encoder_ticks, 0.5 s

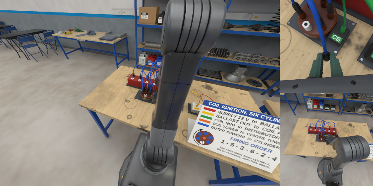R joints -14 21 117 49 20 -66, 424 105 90, 38 36 -85, 61 -79 -6, 13. Torso joints 453. Base. Head 22 44. Camera -93 31 658, 67 26 -70, 37 -93 0
1891,2286,3378,2603,2280,1299,13,453,0,0,2048,2294,2551

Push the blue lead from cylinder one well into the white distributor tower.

1939,2310,3367,3064,2289,783,0,453,0,0,2048,2293,2551
